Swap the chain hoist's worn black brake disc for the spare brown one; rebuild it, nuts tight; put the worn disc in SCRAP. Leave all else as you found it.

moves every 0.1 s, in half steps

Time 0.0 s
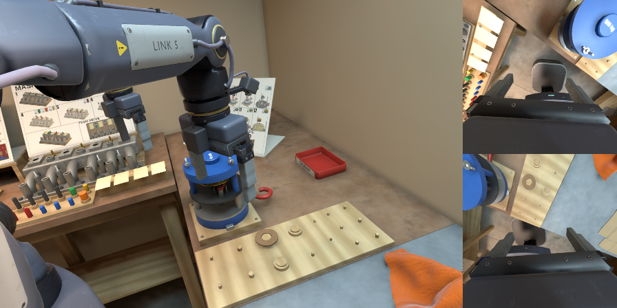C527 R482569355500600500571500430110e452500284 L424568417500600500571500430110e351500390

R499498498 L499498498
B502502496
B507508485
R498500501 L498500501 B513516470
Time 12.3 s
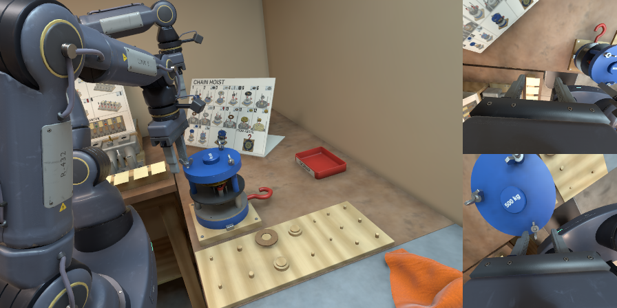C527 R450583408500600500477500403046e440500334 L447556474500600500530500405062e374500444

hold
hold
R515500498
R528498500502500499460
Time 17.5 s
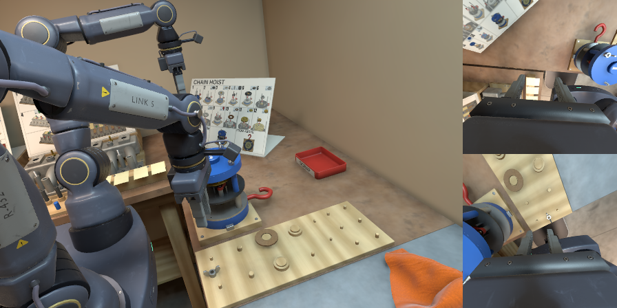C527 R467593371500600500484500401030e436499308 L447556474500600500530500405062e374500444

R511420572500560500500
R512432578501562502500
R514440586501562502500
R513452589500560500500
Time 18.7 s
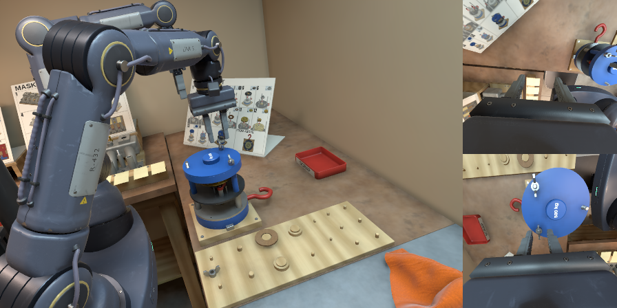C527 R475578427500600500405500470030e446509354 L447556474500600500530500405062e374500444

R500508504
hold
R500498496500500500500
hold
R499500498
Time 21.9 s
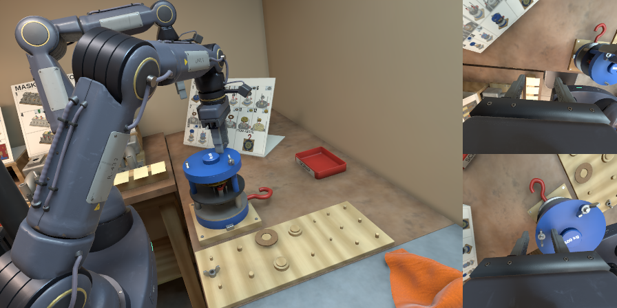C527 R477584428500600500477500403046e454514354 L447556474500600500530500405062e374500444

R537498532
R517498543
R482498545
R451498535
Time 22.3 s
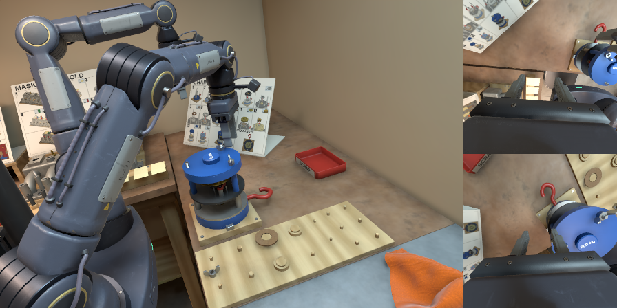C527 R481584437500600500477500403046e455520363 L447556474500600500530500405062e374500444

R439498507
R445498476
R479498454
R514498448
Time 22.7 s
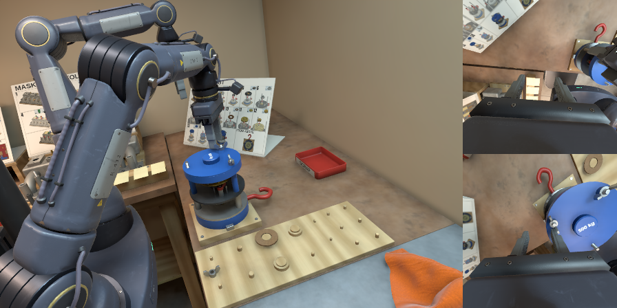C527 R472584434500600500477501403045e452515359 L447556474500600500530500405062e374500444

R546498463e525502475
R561498486
R549500518
R519500542
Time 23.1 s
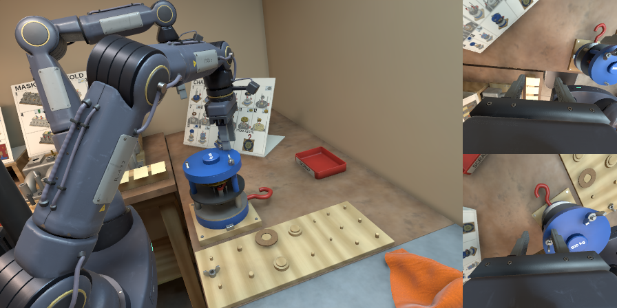C527 R482584432499600500477500403046e456517358 L447556474500600500530500405062e374500444

R480498546
R450498533
R439498502
R447496475
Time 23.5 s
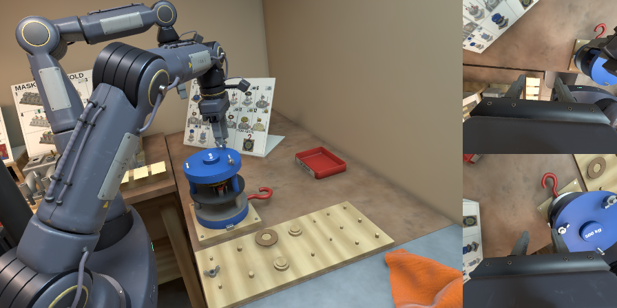C527 R474584438500600500477500403045e453518363 L447556474500600500530500405062e374500444

R483496454
R517498449
R548498466
R561498491
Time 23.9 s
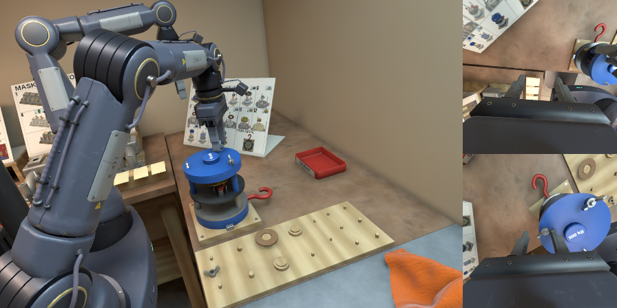C527 R476584430500600500477500403046e454514356 L447556474500600500530500405062e374500444

R548500521
R517500543
R477498545
R447498532
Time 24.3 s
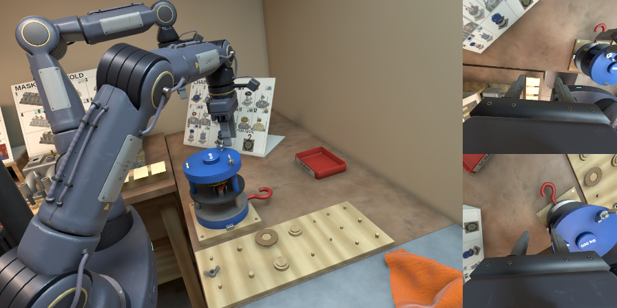C527 R480584437500600500477500403046e455520363 L447556474500600500530500405062e374500444

R438498500
R449498471
R489496451
R523496451
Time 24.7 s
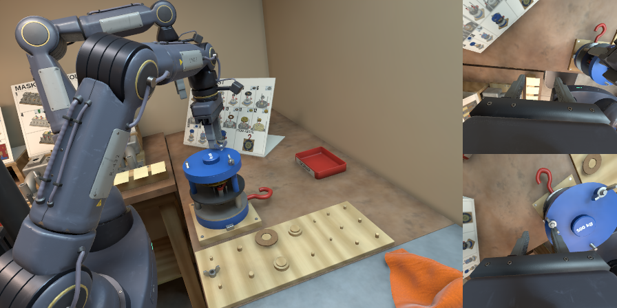C527 R472584434500600500477500403045e452514358 L447556474500600500530500405062e374500444

R550498470e527506483
R562498495
R546500525
R512498546
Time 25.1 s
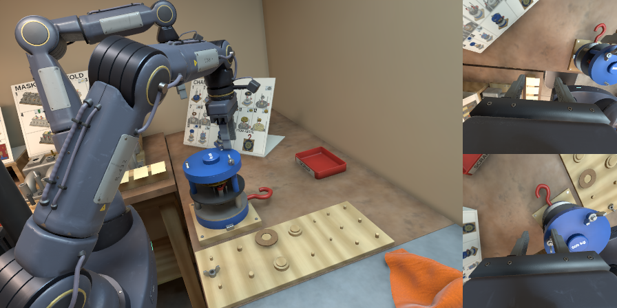C527 R482584432499600500477500403046e457518359 L447556474500600500530500405062e374500444

R472498543
R444498527
R441498497
R455498468
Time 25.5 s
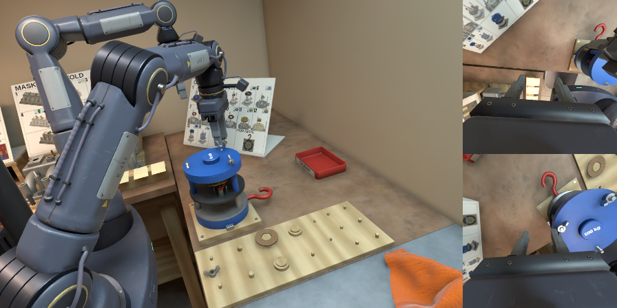C527 R474584438500600500477500403045e453518362 L447556474500600500530500405062e374500444

R491496452
R524498450
R543498467
R552498487
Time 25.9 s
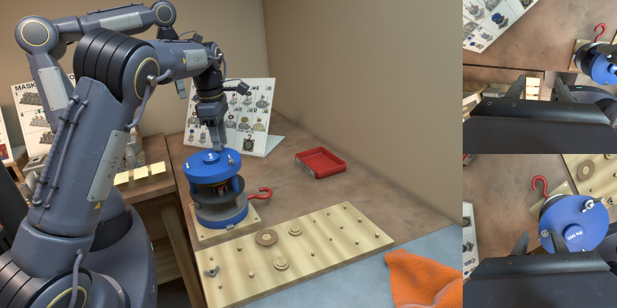C527 R476583430500600500477500403046e454514355 L447556474500600500530500405062e374500444

R541500504
R521500509
R494498494
R478496478
